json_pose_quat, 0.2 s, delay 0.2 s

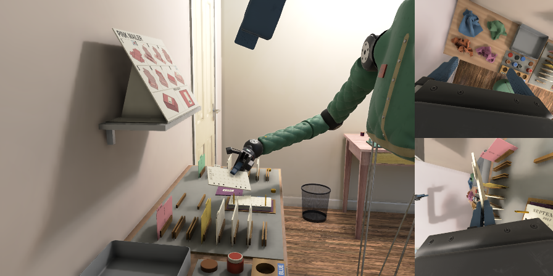R 615 -229 161, 41 87 -27, 33 -42 -85, 4. L 586 761 605, 36 2 -93, 4 -100 0, 110. Base. Camera 599 1050 573, 9 -97 -21, -100 -9 -1
{"right": {"position": [0.615, -0.229, 0.161], "rotation": [0.539, -0.796, -0.021, -0.275], "gripper": 0.004}, "left": {"position": [0.586, 0.761, 0.605], "rotation": [0.005, -0.983, -0.021, -0.185], "gripper": 0.110}, "base": [0.000, 0.000, 0.000]}

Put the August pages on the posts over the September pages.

{"right": {"position": [0.556, -0.266, 0.137], "rotation": [0.578, -0.759, 0.130, -0.269], "gripper": 0.000}, "left": {"rotation": [0.005, -0.983, -0.021, -0.184]}}
